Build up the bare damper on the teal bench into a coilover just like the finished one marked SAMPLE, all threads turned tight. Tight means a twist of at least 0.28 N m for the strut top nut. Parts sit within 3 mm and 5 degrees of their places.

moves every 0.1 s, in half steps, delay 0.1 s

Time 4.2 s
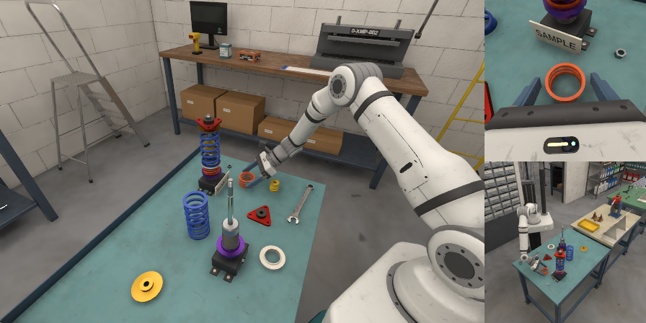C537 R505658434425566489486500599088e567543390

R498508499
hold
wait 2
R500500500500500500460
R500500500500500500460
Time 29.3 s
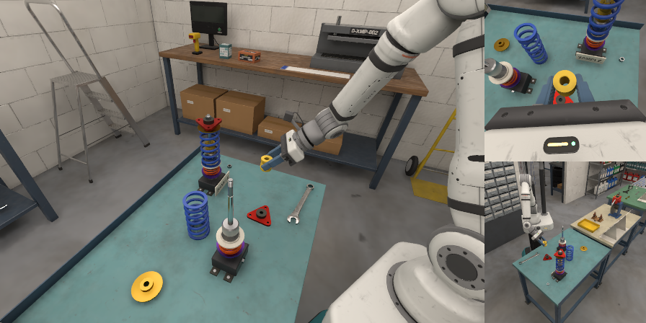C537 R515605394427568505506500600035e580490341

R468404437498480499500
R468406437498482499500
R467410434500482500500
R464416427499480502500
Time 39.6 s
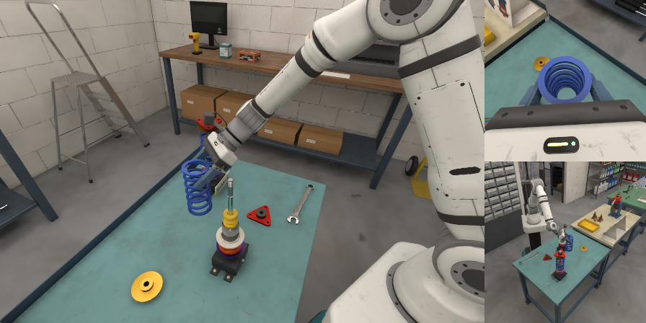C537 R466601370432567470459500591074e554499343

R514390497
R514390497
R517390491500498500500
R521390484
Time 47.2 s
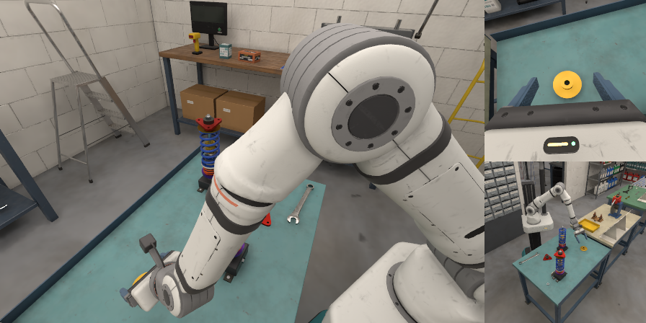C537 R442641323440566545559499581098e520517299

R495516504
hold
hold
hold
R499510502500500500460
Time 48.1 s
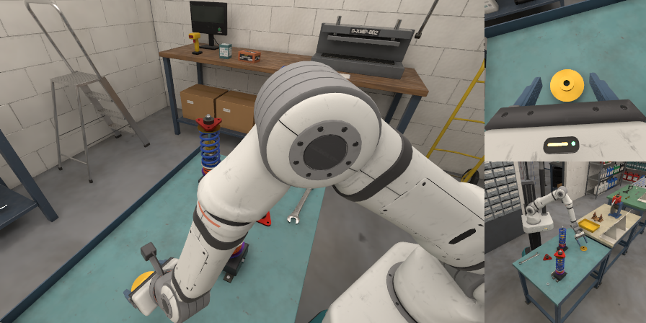C537 R440650325440566545560500580080e514525300

R488540509
R490528508
R494518506
hold
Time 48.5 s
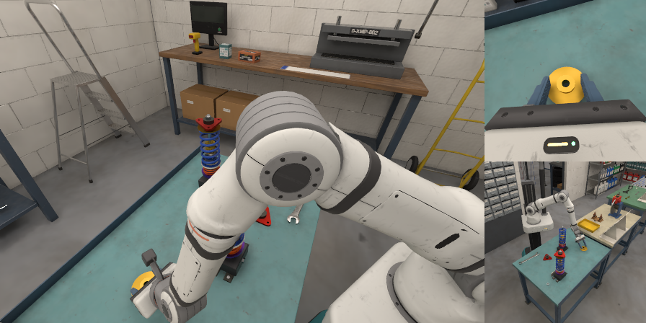C537 R437658327439566545560500580054e508533301

hold
R500500500
hold
R500500500500500500460
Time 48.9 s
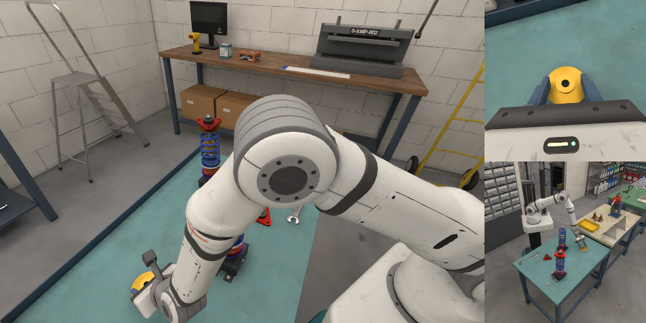C537 R437658327439565545560501580054e508533301

R500498500500500500460
R500498500500500500460
R500500500500500500460
R500500500500500500460
R500500500500500500466
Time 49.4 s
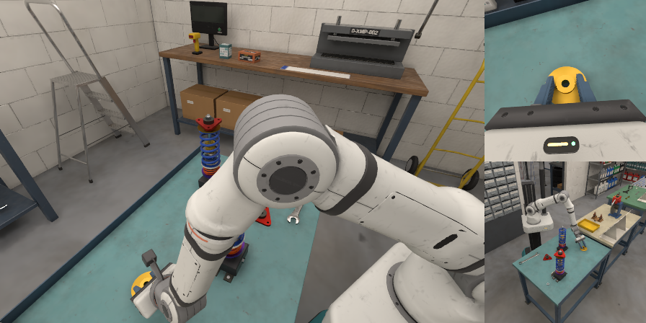C537 R437658327439565545560501580033e508533301

hold
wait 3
R500488500
R502472501501500498500
R506446501500496496500
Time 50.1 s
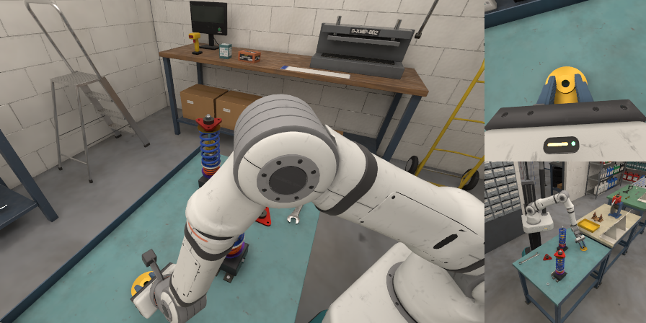C537 R437657327439566545560500580032e509531301

R512426500500492493500
R522408499497484489500
R531402500496478484500
R538400502494474483500
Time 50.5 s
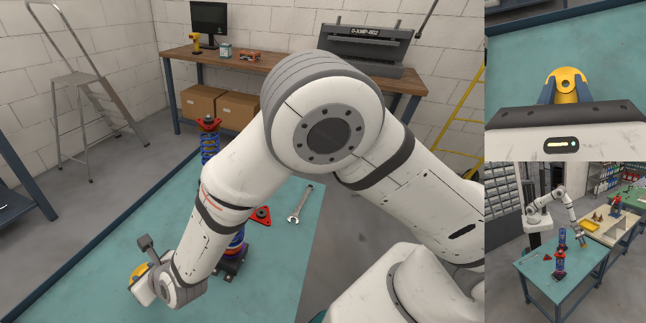C537 R440643326440569541554498584032e517520303

R542400504494472483500
R544400505495468485500
R544400505493466489500
R544402508492466493500
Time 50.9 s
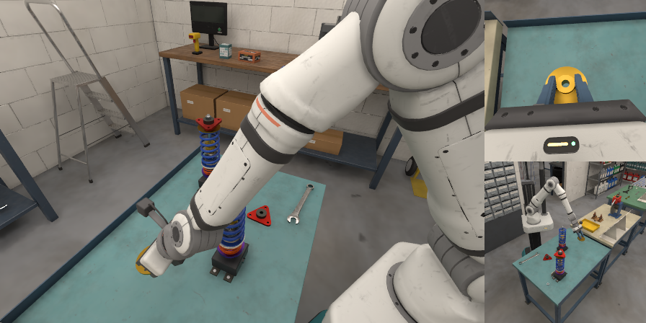C537 R448623327442577526536496593032e536501308

R547404511496466495500
R544404512497466501500
R541404513498466503500
R536402514498466508500
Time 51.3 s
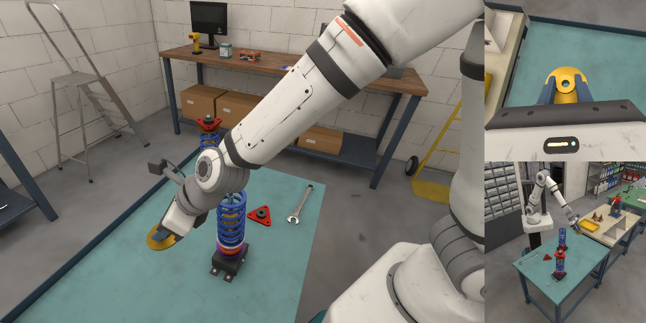C537 R457602329440580508512499599032e557489311

R536400517500466512500
R539404521502466513500
R545410527502466513500
R556426535502466513500
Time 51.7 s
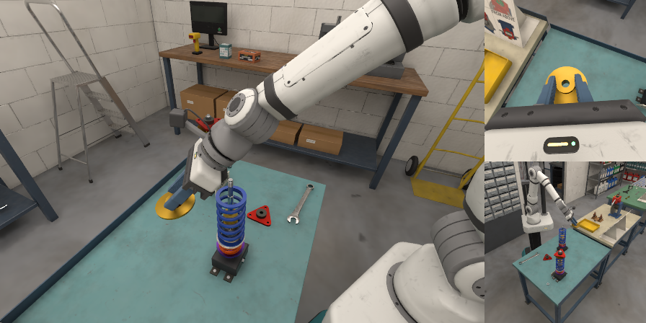C537 R465582332434575492488499599032e575484310

R571444542502466513500
R582470546498470511500
R585494548496474507500
R572516543492482505500
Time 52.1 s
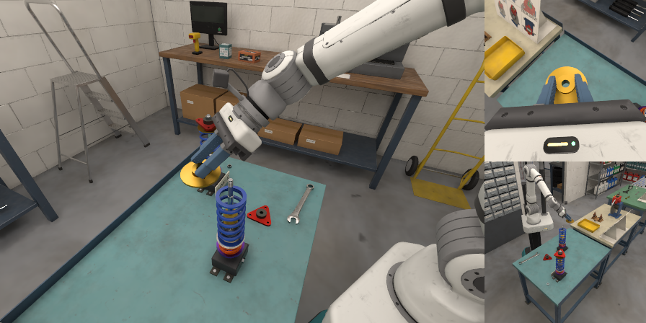C537 R479570340431569477465496594032e586482309

R557526534492488502500
R533530519
R514528508
R503520502498500499500
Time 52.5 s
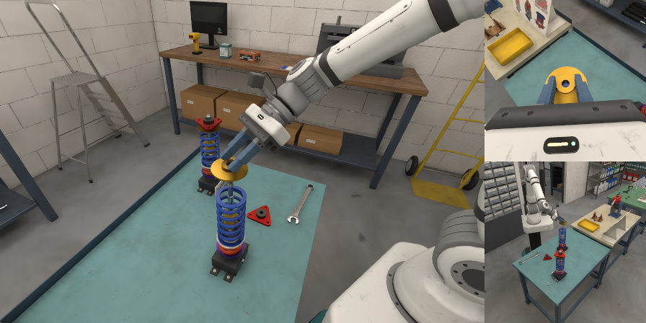C537 R492574347432566467456499590032e585482313

hold
hold
hold
R498506499
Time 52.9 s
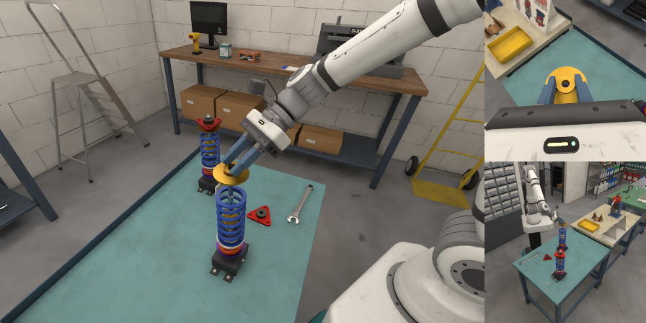C537 R492576347432565467456500590032e585482314

R500512500
R500514500
R500514500
R500518500
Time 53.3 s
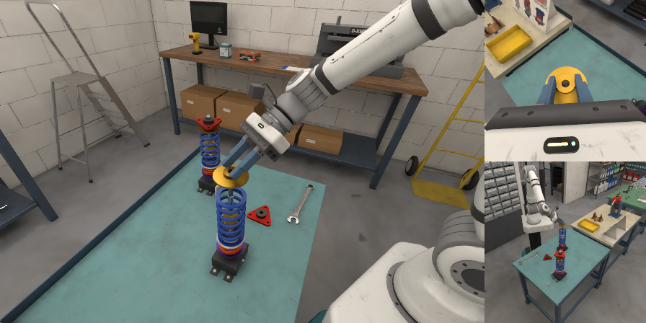C537 R492579347432565467456500590032e584482315

R500522500
R500530500
R500538500
R500542500
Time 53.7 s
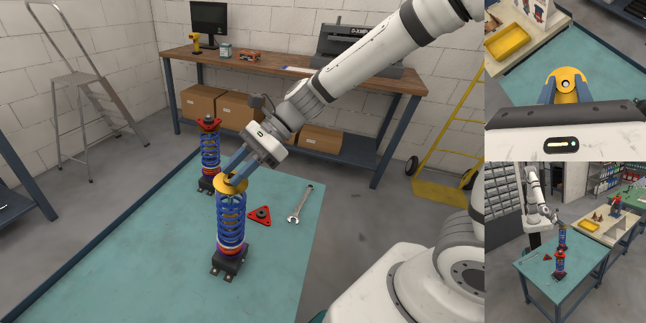C537 R492584347432566467456500590032e581483317

R500538500
R500530500
R501520498
R500514500
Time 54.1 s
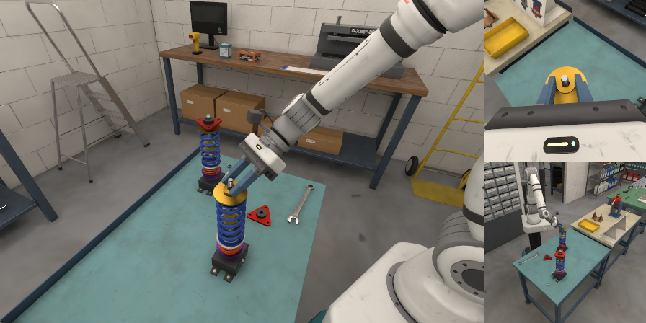C537 R492592347432566467456500590032e577485322

R502510501
R500508500
hold
hold
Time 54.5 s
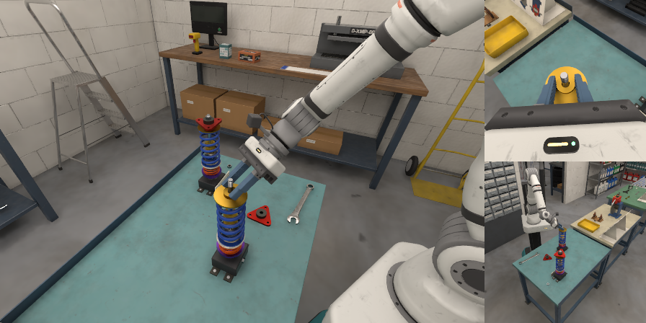C537 R492593347432566466456500590032e576485323

hold
R500500500502500501522
hold
hold
R500500500500500500500
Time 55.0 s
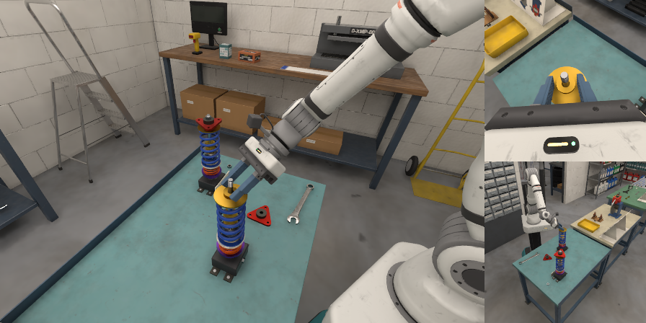C537 R492593347432565467456500590044e576485323

hold
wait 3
R509494505500500500504
R523490512
R543488526
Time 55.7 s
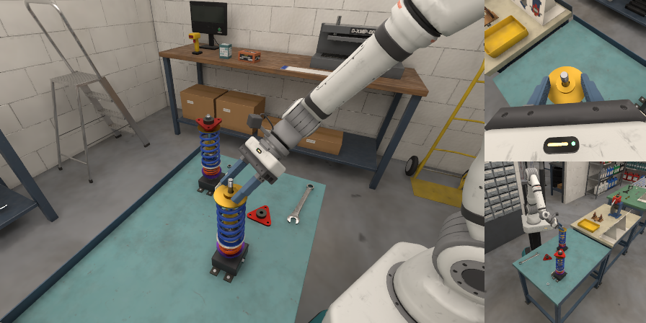C537 R493593347432565467456500590058e577485323

R556494543501502498500
R560518559500504496500
R557544569501504494500
R552564573502506492500
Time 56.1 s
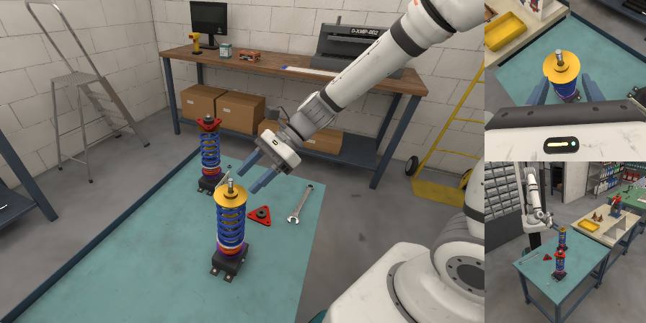C537 R503593355432566468457500590058e580485324

R549570574503506490500
R549574571503508490500
R547578570506508490500
R545584566507510488500
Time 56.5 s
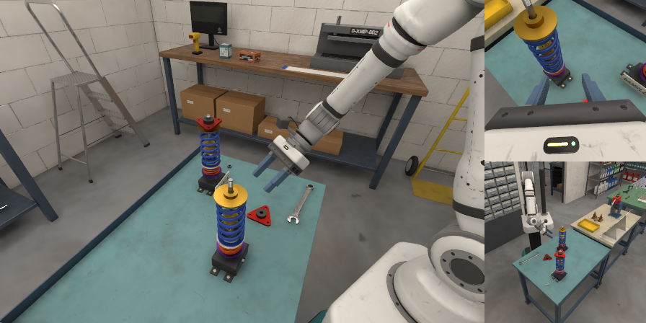C537 R514607370435570472461501592058e577490339

R540586561505512487500
R533592559505512487500
R523594555505510487500
R511590544504508489500
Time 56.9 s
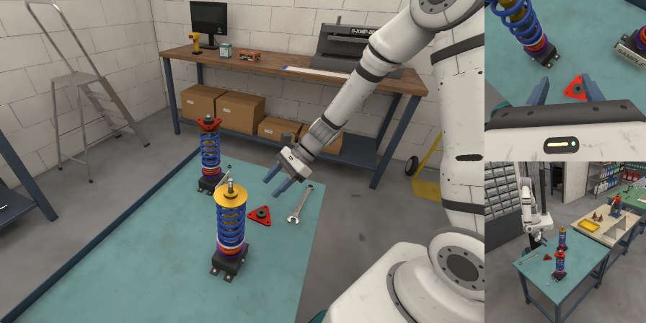C537 R522625383439576479468501595058e575498354

R502582532503508490500
R496562514
R493538503
R496516500503500499500
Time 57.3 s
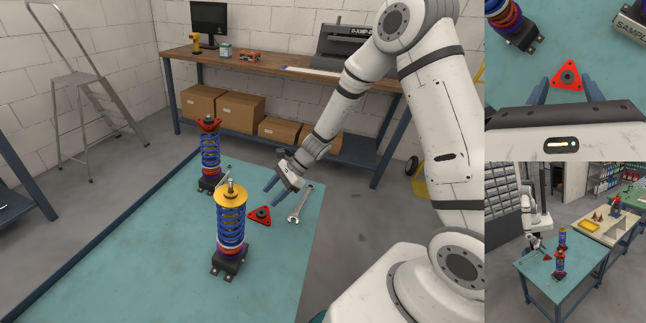C537 R523643390443581483473501596058e570509367

hold
hold
hold
hold
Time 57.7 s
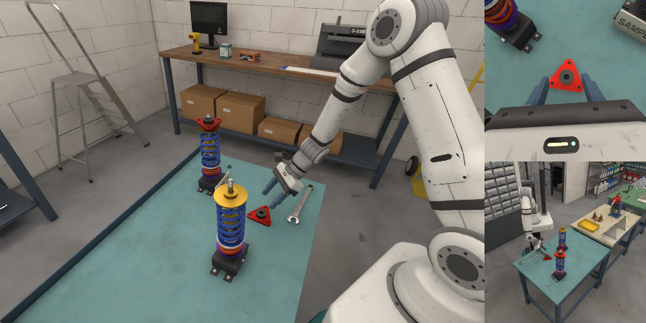C537 R523644390444581484473500596058e569510368

R497510498
R492524498
R485542498
R483554497
R484554495
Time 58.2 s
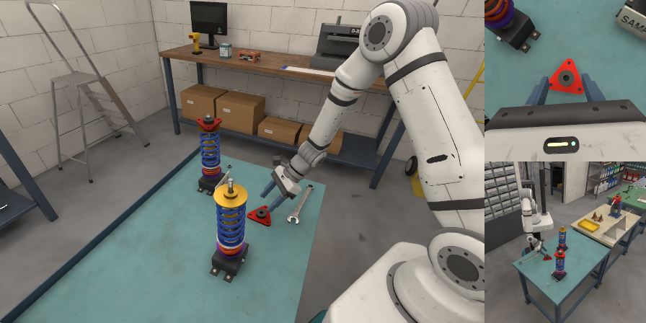C537 R521650389444581484473500596058e566516372

R486544496
R490530497
R494520499
R497510498
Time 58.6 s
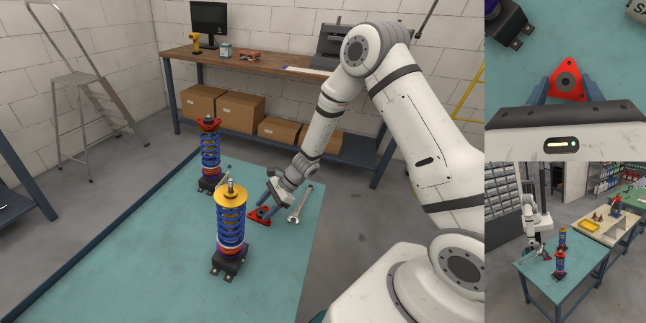C537 R518658389444581484473500596058e563521375

hold
hold
hold
R502500501500500500460
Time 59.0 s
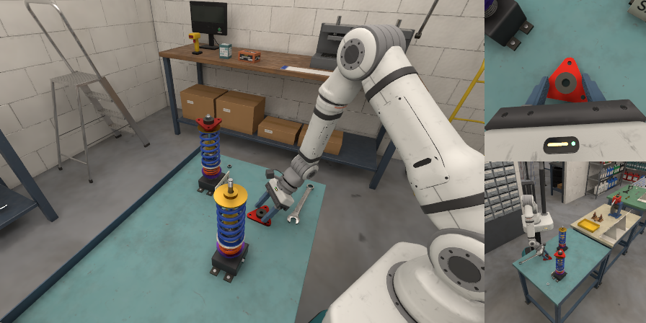C537 R518659388444581484473500596058e562522376

R500500500500500500460
R500498500500500500460
R500498500500500500460
R500500500500500500462
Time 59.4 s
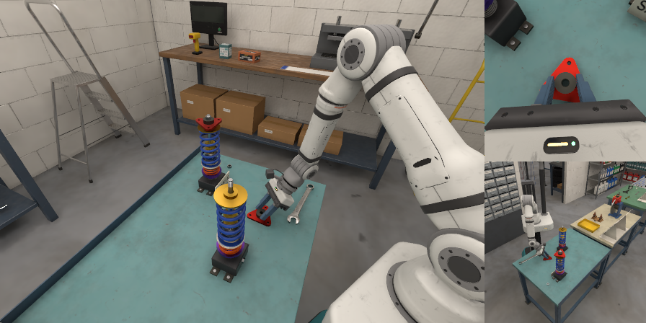C537 R518659389444581484473500596038e562522376

hold
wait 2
R500486500
R500470500
R499442495500504500500
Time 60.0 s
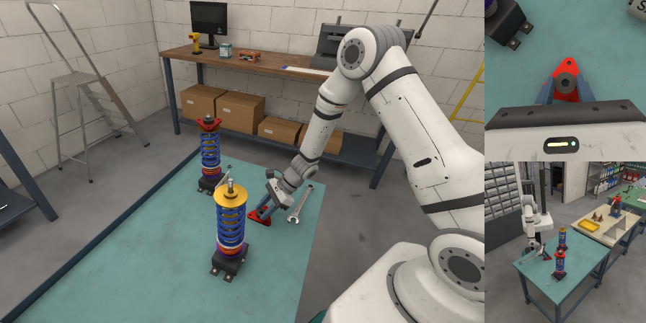C537 R518659389444581484473500596037e562521375

R497418489499506502500
R494398483500508500500
R490390478500512500500
R489388475500514500500
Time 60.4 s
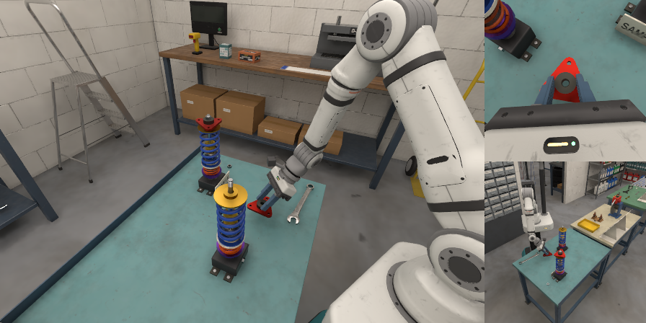C537 R517643387443581486477500597037e566509365

R490390473499514502500
R489390475499514502500
R489390475500514500500
R489388475500512500500
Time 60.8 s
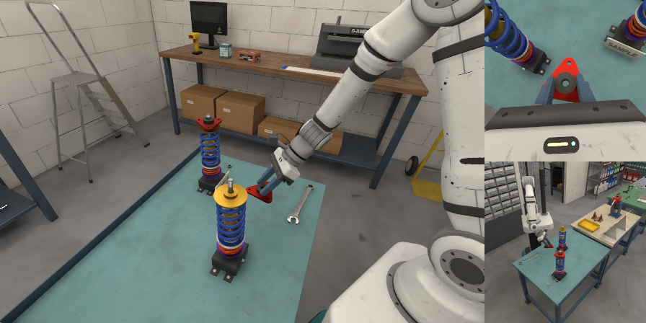C537 R515620382442581492487500599037e573493344

R490390473500512500500
R485392470500512500500
R480394467500512500500
R473396463499510502500
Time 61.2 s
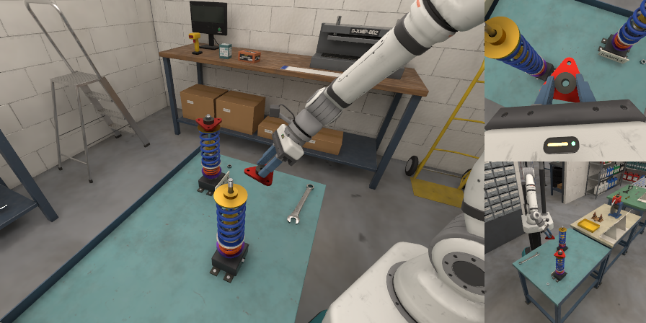C537 R512598376442581498496500600037e583484323

R469400458499510502500
R462406450499508502500
R456418441500508500500
R449446430500512500500
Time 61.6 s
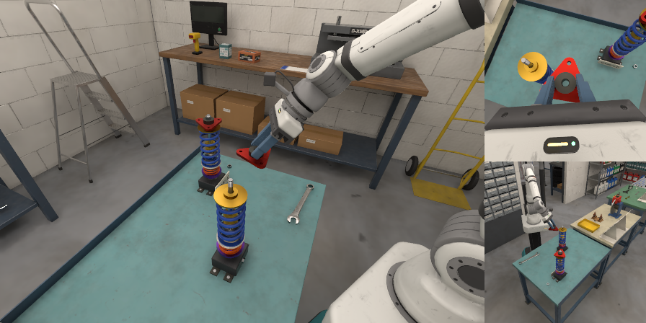C537 R506577367441581502503500600037e593481306

R445478423499518502500
R452510428499518502500
R463532441497516501500
R477538465497512501500
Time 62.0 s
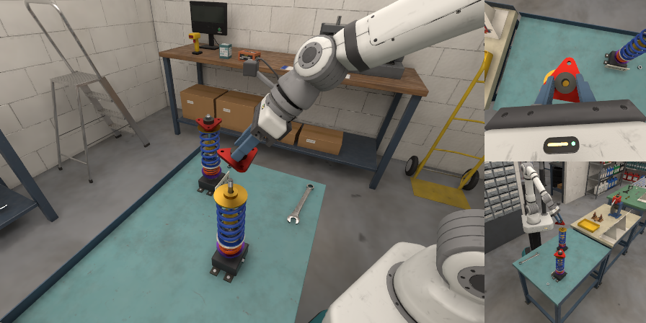C537 R495571352442581509514499599037e598481301

R490534485
R499518497
hold
hold
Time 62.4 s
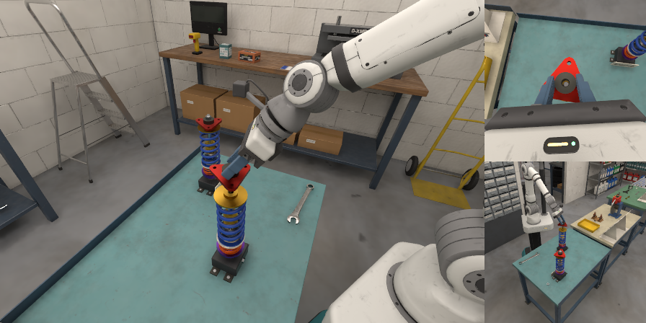C537 R492578348442581511519500598037e595481303

hold
R500502500
R500506500
R501510498
R503510499
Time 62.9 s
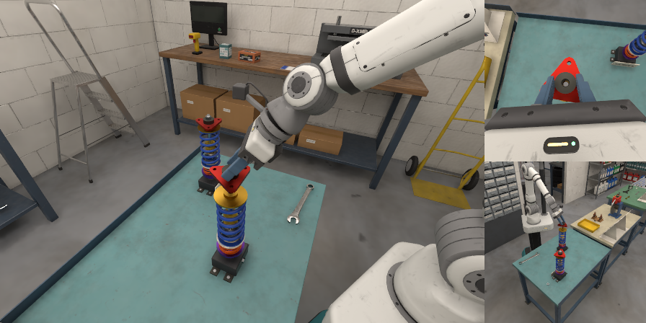C537 R492579348442581511519500598037e594481304

R503510499
R500510500
R500510500
R500510500
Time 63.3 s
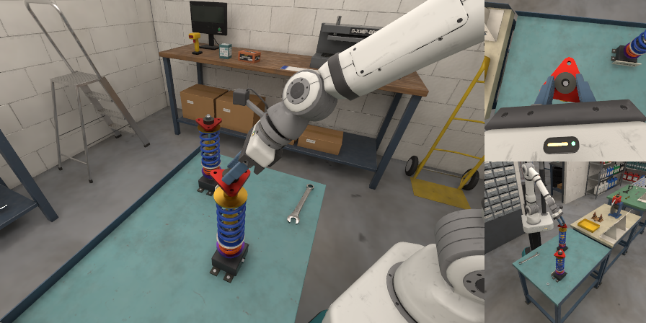C537 R492581348442581511519500598037e593481304

R502510501
R500512500
R500512500
R500510500
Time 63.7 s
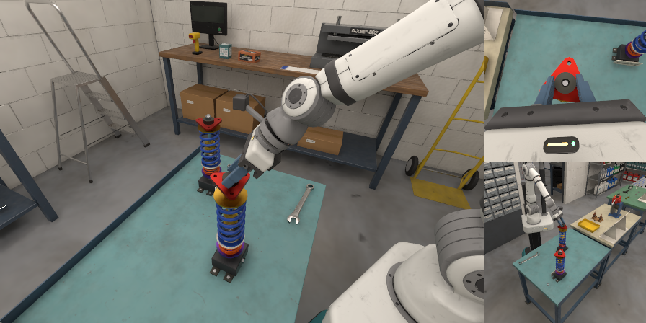C537 R492585348443581511519500598037e591481305

R501508498
R501510498
R500510500
R500510500
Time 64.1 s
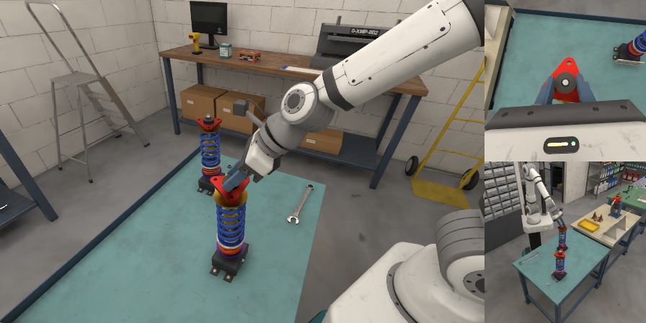C537 R492587348442581511519500598037e589481306

R500510500
R501512498
R500512500
R500510500
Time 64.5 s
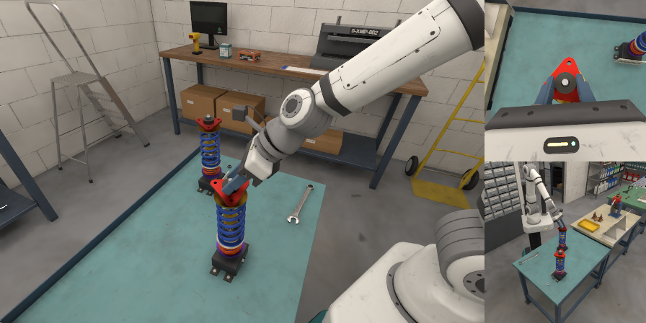C537 R492589348443581511519500598037e588481307

R500508500
R500498500
R500498500
hold
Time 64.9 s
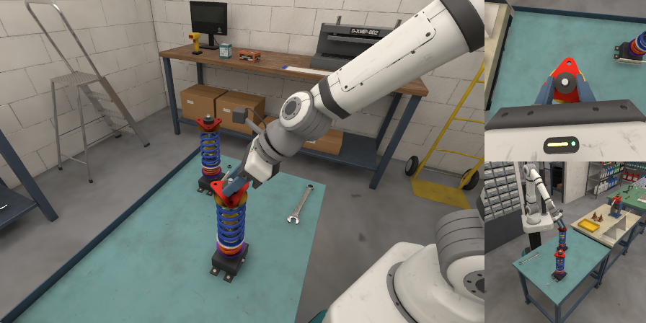C537 R492590348443581511519500598037e587481307

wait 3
R501498498500500500521
R501500498
hold
R502500501
